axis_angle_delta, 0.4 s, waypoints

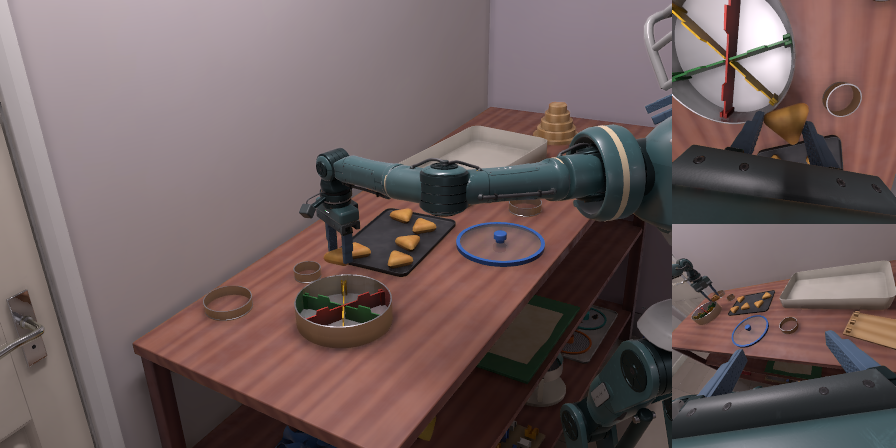R 445 -132 269, 32 83 -45, 91 -40 -9, 110. L 266 699 102, 0 1 -100, 93 36 0, 54. Base. Camera -1124 879 864, 89 -11 -44, -16 -98 -7

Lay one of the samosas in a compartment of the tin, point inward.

right position: 0.0 0.0 0.0
left position: -5.4 3.2 -1.1; rotation: 0.00 0.00 -1.00 0.5; gripper: 5.4
base: 0.0 0.0 0.0
